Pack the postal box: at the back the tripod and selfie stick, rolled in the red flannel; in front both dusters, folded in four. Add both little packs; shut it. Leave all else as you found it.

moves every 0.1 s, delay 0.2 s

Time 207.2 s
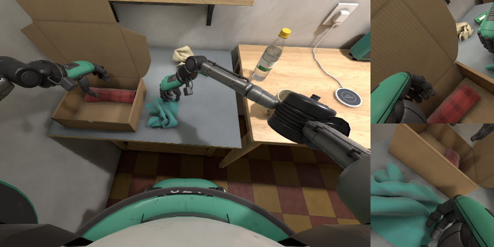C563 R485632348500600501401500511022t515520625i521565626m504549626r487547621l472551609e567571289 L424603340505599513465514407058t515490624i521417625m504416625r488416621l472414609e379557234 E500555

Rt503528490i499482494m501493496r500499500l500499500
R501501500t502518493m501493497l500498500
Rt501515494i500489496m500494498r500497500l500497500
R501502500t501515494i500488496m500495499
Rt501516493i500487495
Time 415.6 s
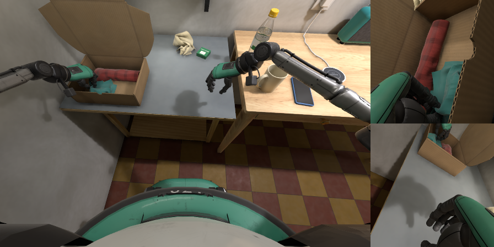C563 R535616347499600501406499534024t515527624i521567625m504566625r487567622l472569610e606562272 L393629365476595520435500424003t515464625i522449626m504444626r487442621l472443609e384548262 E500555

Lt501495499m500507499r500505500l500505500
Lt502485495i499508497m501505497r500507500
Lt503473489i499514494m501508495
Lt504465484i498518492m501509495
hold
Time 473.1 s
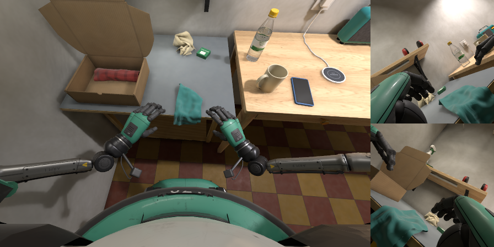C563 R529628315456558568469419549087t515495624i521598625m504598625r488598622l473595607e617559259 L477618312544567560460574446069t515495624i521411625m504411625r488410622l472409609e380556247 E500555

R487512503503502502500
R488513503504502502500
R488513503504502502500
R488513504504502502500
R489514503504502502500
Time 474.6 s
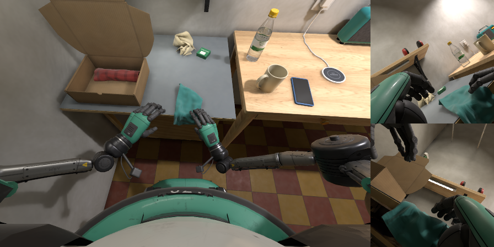C563 R512641324457540580481409536087t515495624i521598625m504598625r488598622l473595607e592581267 L477618312544567560460574446069t515495624i521411625m504411625r488410622l472409609e380556247 E500555

R494500511
R495500511
R496500512
R496500512
R498499508
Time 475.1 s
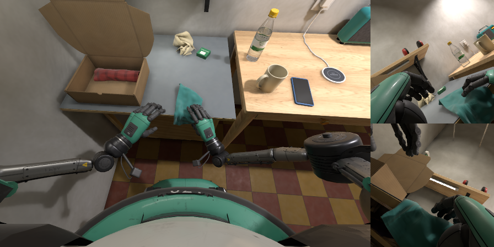C563 R509642330457541581481409536087t515495624i521598625m504598625r488598622l473595607e588582269 L477618312544567560460574446069t515495624i521411625m504411625r488410622l472409609e380556247 E500555

hold
hold
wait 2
R500499497t500504501i500498501m500499500r500495500l499500500
R501498495500501500500t500508501i500495501m500498500r500494500l499498501
R502497494t500502500i500498500m500499500r500497500l499500500
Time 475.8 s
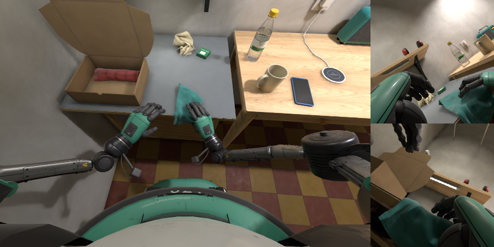C563 R508641333457541580481409536087t515495624i521598625m504598625r488598622l473595607e587582270 L477618312544567560460574446069t515495624i521411625m504411625r488410622l472409609e380556247 E500555

R502497494t500505500i500497500m500499500r500497500l499500500
R501497493t500496499i500502499r500503500l500505498
R501497494
Rr500504500
hold
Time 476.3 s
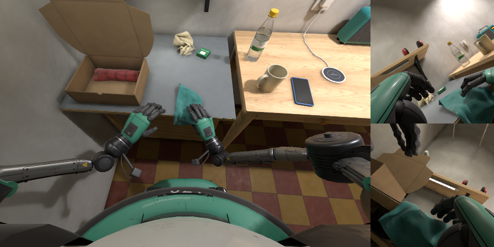C563 R509640330457541581481409536079t515501625i521594626m504596625r488593622l472592608e589581269 L477618312544567560460574446069t515495624i521411625m504411625r488410622l472409609e380556247 E500555

R500500500
hold
Rt500504500i500496500m500497500r500497500l500498501
R501499498t500510500i500490500m500492500r500492500l500493503
R501498496t500513500i500486500m500488500r500488500l500489503
R501498495t500511500i500494500m500488500r500488500l500489502
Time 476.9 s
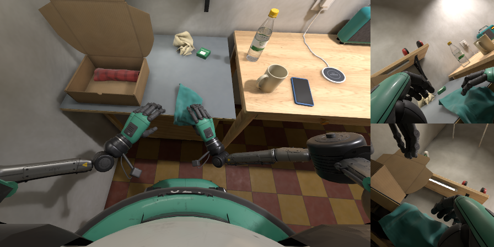C563 R509640329457541581481409536080t515499624i521594625m504595625r488595622l472597606e590581269 L477618312544567560460574446069t515495624i521411625m504411625r488410622l472409609e380556247 E500555

R501497496t500505500i500494500m500495500r500495500l500496501
R501497496t500501500i500498500m501500500r500495500l500496500
R501498496t500508500i500493500m500499500r500494500l500495500
R501498495t500501500i500499500m500498500r500498500l500499500
R502498496t500507500i500496500m500497500r500496500l500497500
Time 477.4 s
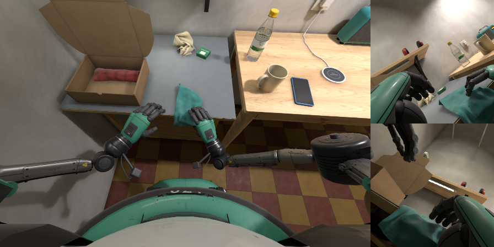C563 R510639327457541581481409536057t515511624i521582625m504584625r488582622l472584610e591581268 L477618312544567560460574446069t515495624i521411625m504411625r488410622l472409609e380556247 E500555

R502498496t501514498i500492499m500494499r500496500l500495500
R501498496t500498500i500501500m500499500r500502500l500501500
Rm500501500
R500499499
hold
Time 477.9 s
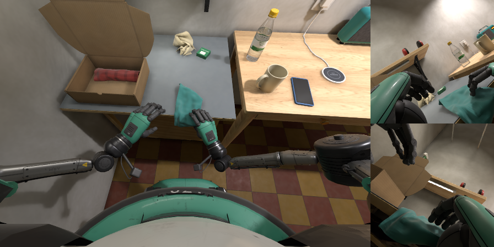C563 R510638325457541581481409536043t516520624i521577625m504579625r488579622l472581610e593580267 L477618312544567560460574446069t515495624i521411625m504411625r488410622l472409609e380556247 E500555

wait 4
R500500501
hold
hold
hold
R501499497t500506500i500494500m500495500r500494500l500496500e500499502
R502498495501500501500t500512500i500489500m500489500r500489500l500490500e500499502
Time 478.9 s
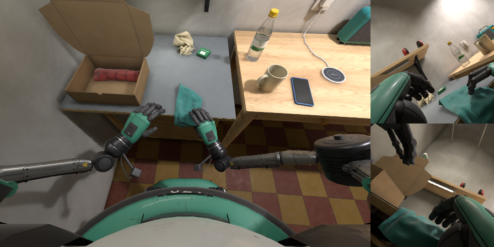C563 R510638325457541581481409536053t515513624i521581625m504581625r488582622l472584610e593580267 L477618312544567560460574446069t515495624i521411625m504411625r488410622l472409609e380556247 E500555

R502498495502500501500t500513500i500488500m500488500r500488500l500489500
R502498495503500501500t500502500i500499500m500499500r500495500l500494500
R502498495t501510498i500496499m500498499r500495500l500494500
R502498495502500501500t500502500i500497500m500497500r500498500l500497500
R502498495502500501500i500496500
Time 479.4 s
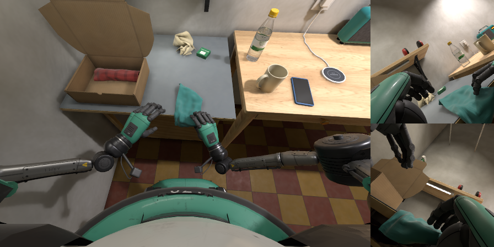C563 R511637322457538582483407533034t515523624i521571625m504572625r488570622l472573610e593580267 L477618312544567560460574446069t515495624i521411625m504411625r488410622l472409609e380556247 E500555

R502498495502500501500t499499501
R501498495502500501500t500509498i500496499m500499499r500496500l500496500
R501498495502500502500t500501500i501500500m500499500r500499500l500499500
R502498495502500502500t500499500
R502499495502500501500i500502501r500502500
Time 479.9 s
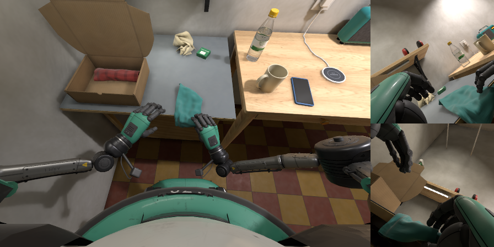C563 R512636320456534583484406530022t515530624i521566625m504568625r488567622l472569610e593580266 L477618312544567560460574446069t515495624i521411625m504411625r488410622l472409609e380556247 E500555

R501499497l500501500
hold
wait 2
Rt500504500i500495500m500495500r500495500l500494500
R500499501
R500499502501500500500t500504500i500494500m500495500r500495500l501494500
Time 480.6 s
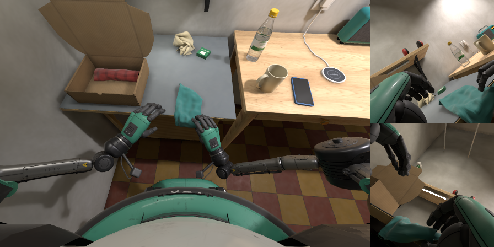C563 R513635318456531584486405528026t515526624i521568625m504567625r488568622l472569610e593581265 L477618312544567560460574446069t515495624i521411625m504411625r488410622l472409609e380556247 E500555

R500498503t500504500i500494500m500495500r500495500l501493500
Ri500494500m500495500r500495500l500494500
R500499502t500504500i500494500m500495500r500495500l500494500
R500499502t500504500i500494500m500495500r500494500l500494499
R500498502t500504500i500494500m500495500r500495500l500494500
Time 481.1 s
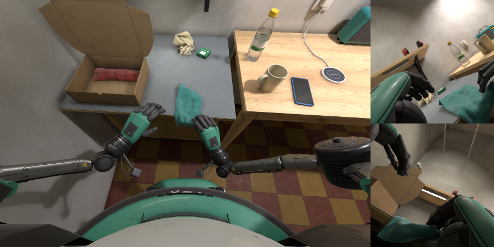C563 R513635319456531584486405527012t515532624i521559626m504560625r488560622l473559610e593581266 L477618312544567560460574446069t515495624i521411625m504411625r488410622l472409609e380556247 E500555

Rt500504500i500494499m500495500r500494500l500494500
Rt500504500i500493499m500495500r500494500l500495500
Rt500505500i500494499m500495500r500494500
R500500500t500506500m500494500r500495500
Rt500505499
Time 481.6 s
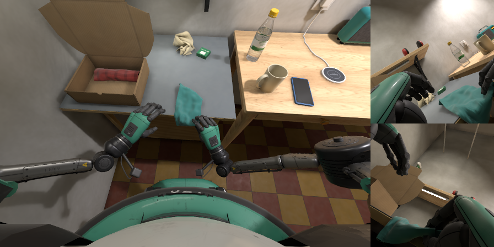C563 R513634320456531584486405527001t515536625i521552626m504552626r488552622l472551610e593581266 L477618312544567560460574446069t515495624i521411625m504411625r488410622l472409609e380556247 E500555

Rt501515495i499492497m500495497
Rt502526490i498486494m501492495
Rt504534485i498482492m501490494
Rt504534485
hold
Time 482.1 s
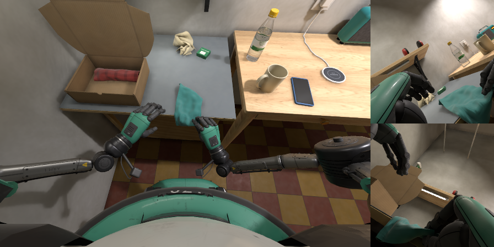C563 R513634320456531584486405527000t515536625i520550625m503549626r488547622l472549609e593581266 L477618312544567560460574446069t515495624i521411625m504411625r488410622l472409609e380556247 E500555

hold
Rm503492496
hold
Lt500501500i500499500m500498500l500499500
L504504501501500499500t500507500i500494500m500493500r500494500l500494498e504504507
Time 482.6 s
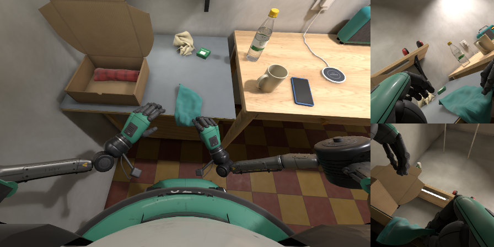C563 R513634320456531584486405527000t515537625i520550625m504548626r488547622l472549609e593581266 L477618312544567560460574446069t515495624i521411625m504411625r488410622l472409609e380556247 E500555

L509509503503500498500t500507500i500493500m500493500r500493500
L511511504504500497500l500495498
L510512503503500497500
L509511502503500497500
L509511502504500497500
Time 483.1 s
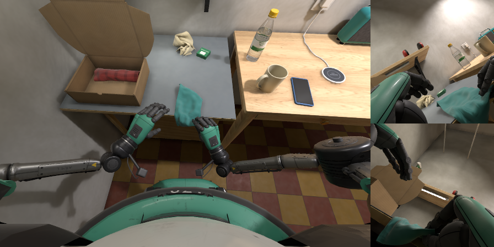C563 R513634320456531584486405527000t515536625i520550625m505549626r488547622l472549609e593581266 L480622314546563563463578449083t515502624i521404625m504404625r488403622l472403606e383560250 E500555

L509512503504500498500
L508511503504500498500
L507511503504500497500
L507511502503500497500
L507512502503499498500
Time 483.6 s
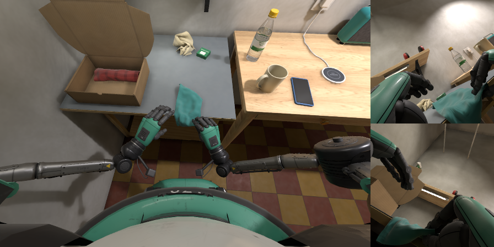C563 R513634320456531584486405527000t515536625i520550625m505549626r488547622l472549609e593581266 L485628315549556567467583455084t515503624i521404625m504404625r488403622l472403606e389568253 E500555

L506512502504499498500
L505513502504500497500
L504514502504500497500
L504514502504500498500
L504513502503500498500
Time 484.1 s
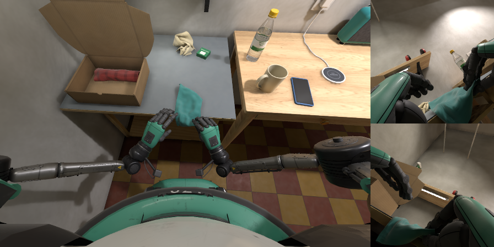C563 R513634320456531584486405527000t515536625i520550625m505549626r488547622l472549609e593581266 L488634317552548571472588461084t515503624i521404625m504404625r488403622l472403606e396575255 E500555

L504511502503500497500
L504510501504500497500
L504508502504500498500
L505506503503500498500
L505503504502500498500
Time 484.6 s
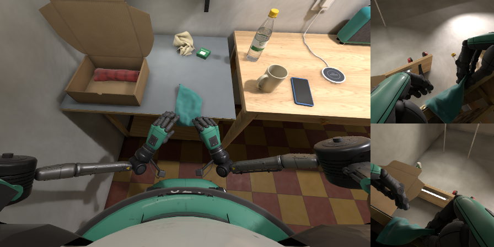C563 R513634320456531584486405527000t515536625i520550625m505549626r488547622l472549609e593581266 L491640318554540574476591467084t515503624i521404625m504404625r488403622l472403606e403582257 E500555

L506500504
L506499506
L507499507
L507500508
L506500509
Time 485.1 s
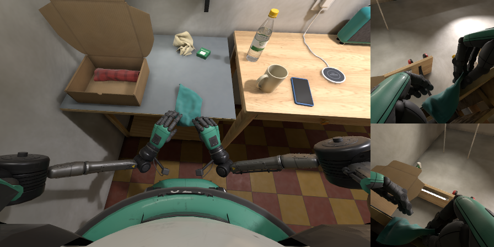C563 R513634320456531584486405527000t515536625i520550625m505549626r488547622l472549609e593581266 L494641320555537575478593470084t515503624i521404625m504404625r488403622l472403606e408584258 E500555

L507500510
L507499510
L507499511
L507499511
L505500507
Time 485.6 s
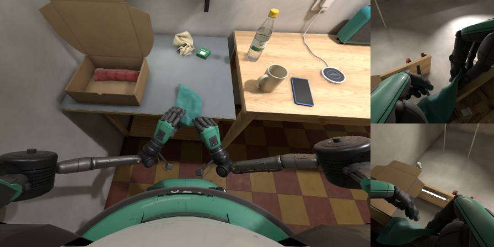C563 R513634320456531584486405527000t515536625i520550625m505549626r488547622l472549609e593581266 L497641325555537575478593470084t515503624i521404625m504404625r488403622l472403606e412585261 E500555

hold
hold
hold
L499498499t500494500i500505500m500505500r500504500l500504502
L499497498t500488500i500510500m500511500r500509500l500509503
L499497497t500487500i500512500m500512500r500511500l500511503
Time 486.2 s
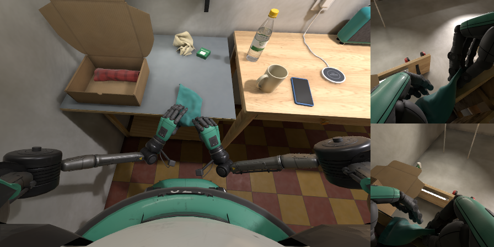C563 R513634320456531584486405527000t515536625i520550625m505549626r488547622l472549609e593581266 L499641328555537575478593470084t515502624i521404625m504404625r488403622l472403606e414586262 E500555

L499497497t500498500i500505500m500506500r500507500
L499496497t501492500i500503500r500507500l500505500
L499496498t501481499i500509500m500504500r500506500l500504500
L499497498t502469495i500515499m501508499
L499497497t502472494i500516498m501510499r500505500l500504500
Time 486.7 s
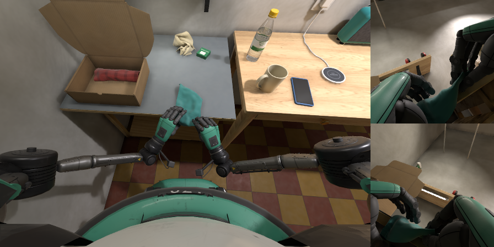C563 R513634320456531584486405527000t515536625i520550625m505549626r488547622l472549609e593581266 L498639326555538575478593470060t515490624i521415626m504415625r488416622l472416609e412585261 E500555

L499496497t501485496i500511498m500510499r500509500l500508500
L499496497t500499501m500508500r500511500l500510500
Lt499506503i500501500r500510499l500509500
Lt499508503i500499501m500503500r500507499l500507500
Lt499506502r500505500l500505500
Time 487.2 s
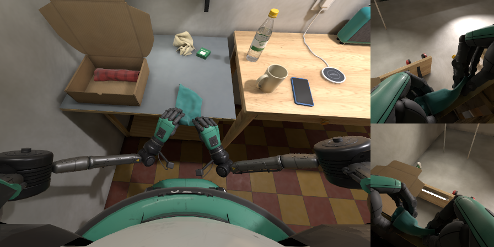C563 R513634320456531584486405527000t515536625i520550625m505549626r488547622l472549609e593581266 L498638325555537575478593470016t517462621i521433624m504429624r488428622l472426609e410584261 E500555

Lt499505501i500499501
Lt499504501m500501501r500502500
L499499500t500500501i500501500r500502500l501501500
L498499498t501492498i500505499m500503500
L497498497t502484495i500509498m500506498l500502500
L497498496500500501500t501487496i500507499m500505499r500502500l500502500
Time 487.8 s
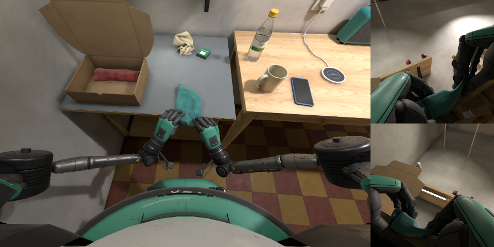C563 R513634320456531584486405527000t515536625i520550625m505549626r488547622l472549609e593581266 L498638325555537575478593470025t515471624i521432625m504431625r488434622l472432609e410584261 E500555

L498498496t500497500i500502500r500502500l500502500
L497498495t499505502m500500501r500503500l500503500
L497497495t499507503i500498501m500500501r500503500l500503500
L498497496t499506502i500498501r500503500
L498498496t499505502i500498501l500502500
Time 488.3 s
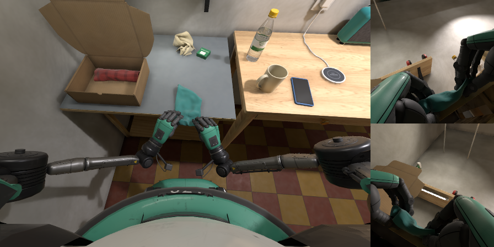C563 R513634320456531584486405527000t515536625i520550625m505549626r488547622l472549609e593581266 L496637323554538575477592470007t516460621i521438624m504436624r488437622l472435609e407583260 E500555

L497498496r500502500
L497498497
Lt500501500l500501500
L500499499t500501500
hold
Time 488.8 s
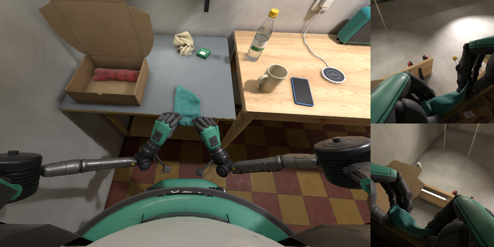C563 R513634320456531584486405527000t515536625i520550625m505549626r488547622l472549609e593581266 L495636321554538575477592470016t515467624i521436625m504436625r488440622l472438609e405582259 E500555

hold
L499500498t500501500
L498499497
L498498496
L498498496
L498499495501500499500
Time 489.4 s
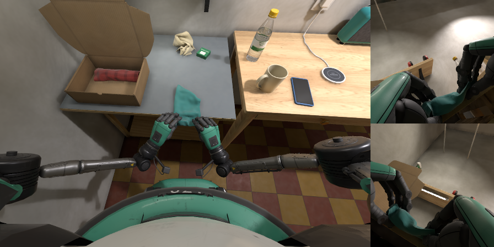C563 R513634320456531584486405527000t515536625i520550625m505549626r488547622l472549609e593581266 L495635320554538575477593470017t515468624i521436625m504436625r488441622l472439609e405582258 E500555

L498499496
hold
L499500499
hold
hold
